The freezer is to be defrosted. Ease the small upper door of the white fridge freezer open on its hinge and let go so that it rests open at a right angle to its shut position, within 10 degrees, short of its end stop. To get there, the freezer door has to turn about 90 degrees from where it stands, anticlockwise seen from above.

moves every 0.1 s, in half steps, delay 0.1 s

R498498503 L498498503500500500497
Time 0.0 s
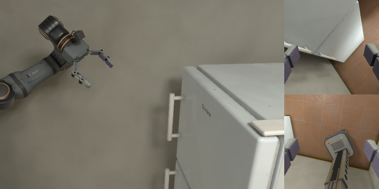C521 R289602350521596480402520493106e210568401 L466566463573564478445537425106e411571543

L506504506499496502500
L518512509497488505490
L538526515495474508500
R499500502 L561540523491458513489
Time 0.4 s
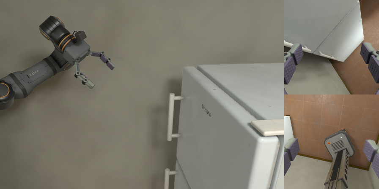C521 R289602350521596480402520493106e210568402 L467567463573565480447536423096e411572543

L581556534487444516500
L596570544485432516486
L603580551484424513500
L606586558485420509486
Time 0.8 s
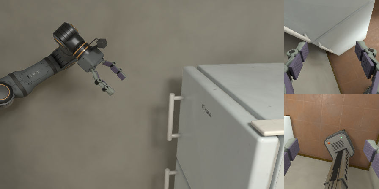C521 R289602350521596480402520493106e210568401 L480576468571571496468527409077e413570539

L603590565483418503500
L598592569485420497486
L592594575486422493500
R496498502 L587596579488424490487
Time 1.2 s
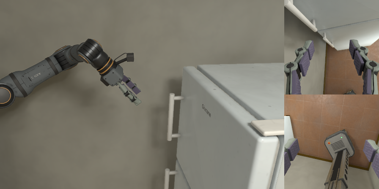C521 R290602350521596480402520493106e210568401 L496590477565573520509518402059e417568533

L582596583488426485500
L577596587489428481500
L568592586491434477500
L558586583494442477500
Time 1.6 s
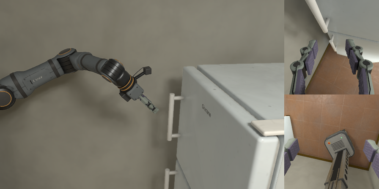C521 R290602350521596480402520493106e210568402 L510605489558571539547510412050e422570528

L545570570495454478500
L532554557497466483500
L518534538497478486500
hold
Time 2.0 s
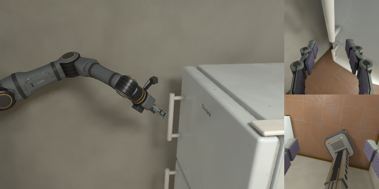C521 R290602350521596480402520493106e210568402 L517616499554567552568502426050e425573524

hold
hold
L496498502500500500500
hold
hold
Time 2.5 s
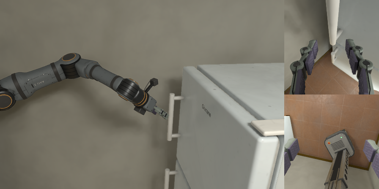C521 R290602350521596480402520493106e210568402 L518618501554565553570500429050e426575524

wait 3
L493496503
L492494502
hold
hold
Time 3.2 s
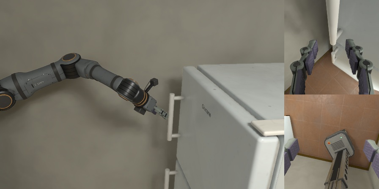C521 R290602350521596480402520493106e210568402 L518618501554565553570500429050e426575524

hold
L507496512500496500500
L518496519500490500500
L536496536500486500500
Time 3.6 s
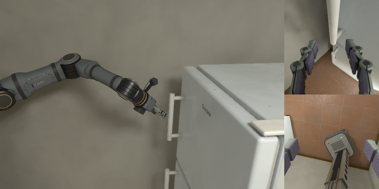C521 R290602350521596480402520493106e210568402 L518618501554566553570500429050e426575524

L549496549500484500500
L555498555500488500500
L551502557498492499461
L541504551
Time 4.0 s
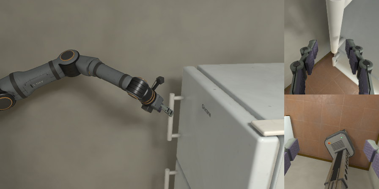C521 R290602350521596480402520493106e210568402 L525618507549566557576501435050e427570515

L532504543
L519502529
hold
L499498509503500499500
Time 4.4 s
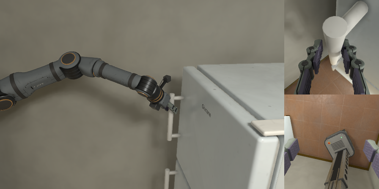C521 R290602350521596480402520493106e210568402 L531619514548566557576500436027e428571511

hold
R495498508 L495496511
hold
hold
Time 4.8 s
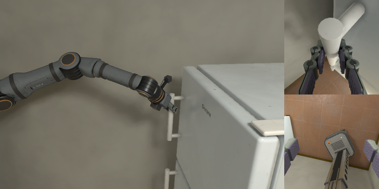C521 R290602349521596480402520493106e210568402 L532619513549566557576500435021e429571511

hold
L483498515502498501500
L470498516502496501500
L455498514502492501500
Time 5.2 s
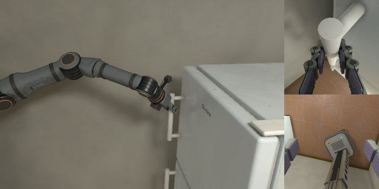C521 R290602349521596480402520493106e210569401 L532619513549566557576500435021e428571512

L440498511500490500500
L419498499500488500500
L398498483499484502500
L379498469499484502500
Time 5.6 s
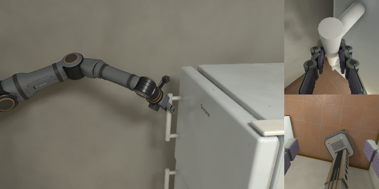C521 R292602349521596480402520493106e209570401 L528619512548565559578500437021e427573519

L374498458498486503500
L373498452498488503500
L374498448498490503500
L372498440498494503500
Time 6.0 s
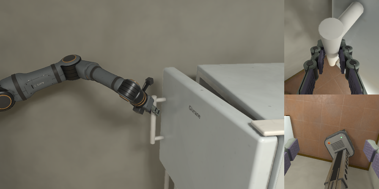C521 R290602349521596480402520493106e209570401 L510619505542566563584499445021e425577525

L372498433497496505500
L375498428
L383498427497504505500
L396498432
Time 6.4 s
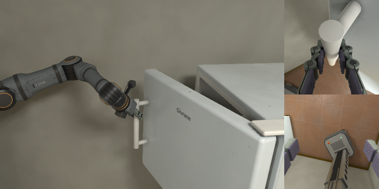C521 R290602350521596480402520493106e210569401 L492619495537567564587499450021e425576527

R493498503 L411498439499510502500
L432498450499512502500
L448498463499512502517
L467498478
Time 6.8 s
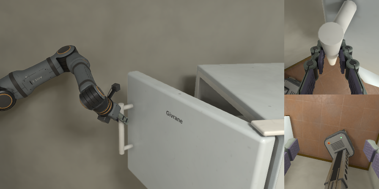C521 R290602349521596480402520493106e210568401 L479619485537568564587500450021e422565522

hold
hold
hold
hold
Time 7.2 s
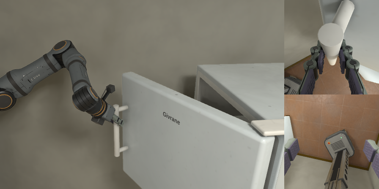C521 R290602350521596480402520493106e210568402 L475619482537568563586500449024e421561519

hold
hold
L498500499
L491498492
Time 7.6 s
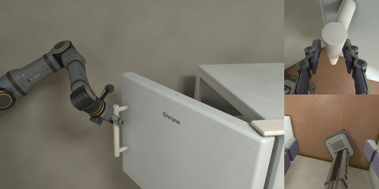C521 R289602350521596480402520493106e210568402 L475619482539568562585500447038e421561520

L483494479
L468488457
L457480438497498501500
L460458430484492499500
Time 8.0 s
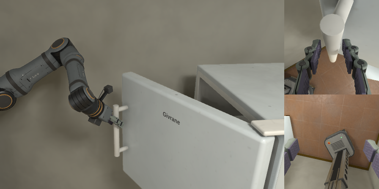C521 R290602350521596480402520493106e210567402 L473618479539568562584500446038e419556516

L471434435471486497500
L490412453459480497500
R497498505 L506402473453478498496
L517398492450480500500
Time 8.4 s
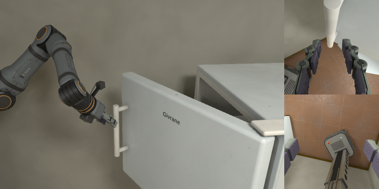C521 R289602349521596480402520493106e210567402 L468611469537574557587494452038e411544506

L523398501447482501490
L524400507447484501500
L524404507448484499489
L525406509449484498500
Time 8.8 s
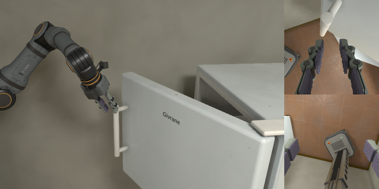C521 R289602350521596480402520493106e210568401 L471595468531587538592483464028e408542513

L527408510449486498493
L531412515449488498500
L534414518447488496493
L539420521448488495500
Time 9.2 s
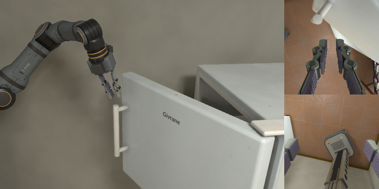C521 R289602350521596480402520493106e210568401 L475581468529594515594474478016e406544520

L543422521448488495496
L548428522448488495500
L551432524449488493495
L555438526448488492500
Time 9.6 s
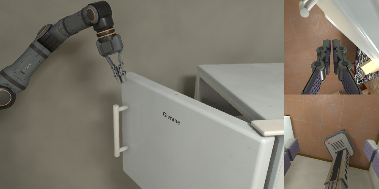C521 R289602350521596480402520493106e210568401 L482569471531595490595468492003e406546524

L560444530448488492500
L563454532448490492500
L569464533447490494500
L573480534447492494500
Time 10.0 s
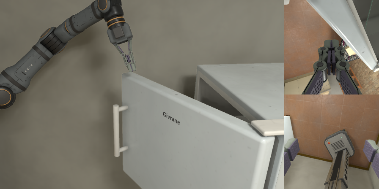C521 R289602350521596480402520493106e210568401 L491560475535588467594465507000e408550527

L576496533447494496500
L577518529447496496500
L576538523449500498500
L569556515452502500500
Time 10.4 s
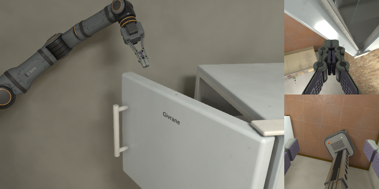C521 R290602350521596480402520493106e210568401 L503559480538574445593468519000e413556529

L559568508458504501500
L544574498465508503500
L531572489471510505500
L517566482476510503500
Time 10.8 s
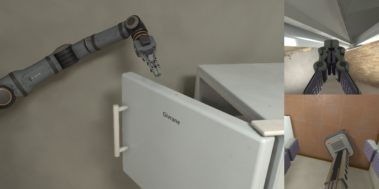C521 R290602350521596480402520493106e210568401 L513568481535559428593474525000e419567530

L507560478481510504500
L493550474485512505500
L481536471489514505500
L465520465492516509500
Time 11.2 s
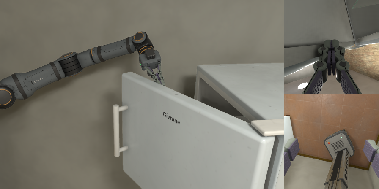C521 R290602350521596480402520493106e210568402 L516579478530551419595479522000e422576531

L449510457495518511500
L431504445496520514500
L415500432495524516500
L404500417495528516500
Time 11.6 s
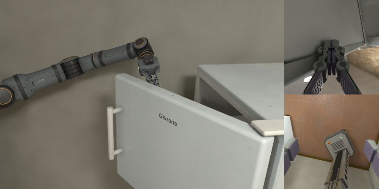C521 R290602350521596480402520493106e210568401 L511582473520549415598485514000e423580532

L400500405495530516500e522580485
L399498395498530513500e517562485
L400500391500528512500e519560474
L403498386499524509500e526564457
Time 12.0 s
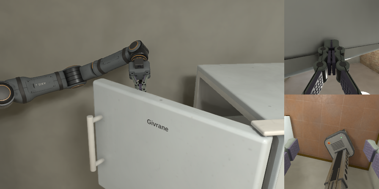C521 R290602350521596480402520493106e210568401 L497582459503548412600494500000e425591531

L407498384498522506500e532578437
L414494379499518504500e536582413
L421494376502514501500e535574396
L429494372503510499500
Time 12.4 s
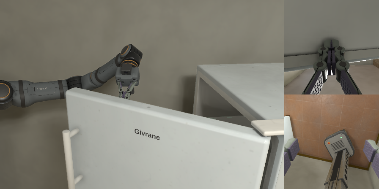C521 R290602350521596480402520493106e210568402 L483583442490548413599498488000e429601524

L435494369
L442494366503502499500
L449496363502496501500
L455496360502492501500
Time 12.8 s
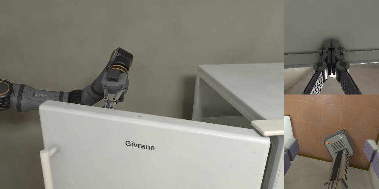C521 R290602350521596480402520493106e210568402 L473582422487550414599498484000e433611505

L461496359499488502500
L469496365501484503500
L475498371499482504500
L481498387499480504500
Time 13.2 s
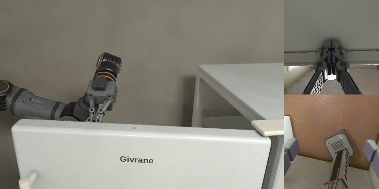C521 R290602350521596480402520493106e210568402 L467582401491551414599499489000e432615484

L487500403499482504500
L491500427501484503500
L496500447499488502500
L498500470500492500500
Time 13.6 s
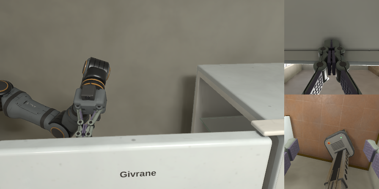C521 R289602349521596480402520493106e210568402 L464582384498551414600501498000e428616468

hold
hold
L501500503
hold
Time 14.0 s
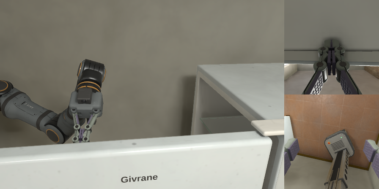C521 R289602350521596480402520493106e210568401 L464582380501551414600501502000e427616464

hold
hold
hold
L502500504
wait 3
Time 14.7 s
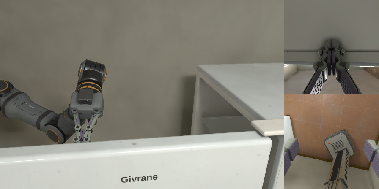C521 R289602350521596480402520493106e210568401 L465582380501551414600501502000e427616464

hold
L502496516502498501500
L503494528503498499523
L506492552507496500500
L510490571511496498540
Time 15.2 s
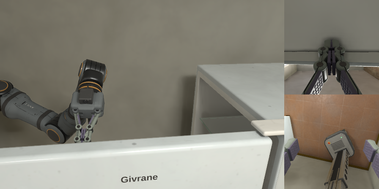C521 R289602349521596480402520493106e210568401 L465582381501551414600502502000e427616465

L510488586513496499540
L510488590516496498540
L506488578513496499540
L504492560510496499532
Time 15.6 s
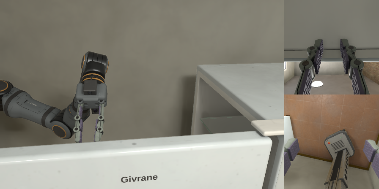C521 R290602350521596480402520493106e210568401 L467581392504556418600500505038e430614472

L502494537
hold
L499498509503500499500
L498498503
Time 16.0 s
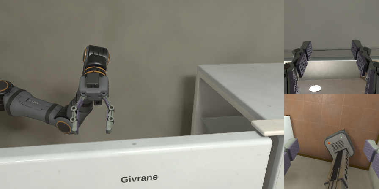C521 R290602350521596480402520493106e210568401 L468580400505560420600500507069e432613476

hold
hold
hold
hold
hold
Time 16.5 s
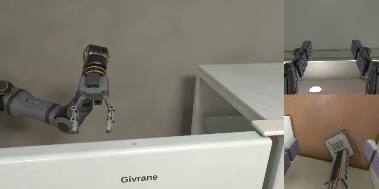C521 R290602350521596480402520493106e210568401 L468580400505561421600500506070e432613476

L496498502
hold
hold
hold
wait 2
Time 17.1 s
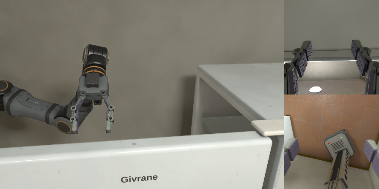C521 R290602350521596480402520493106e210568401 L467580400505561421600500506070e432613476

hold
hold
hold
hold
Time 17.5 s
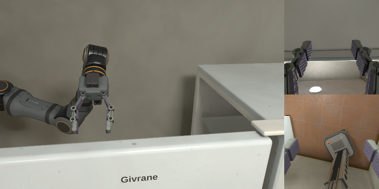C521 R290602350521596480402520493106e210568401 L467580400505561421600500506070e432613476

done
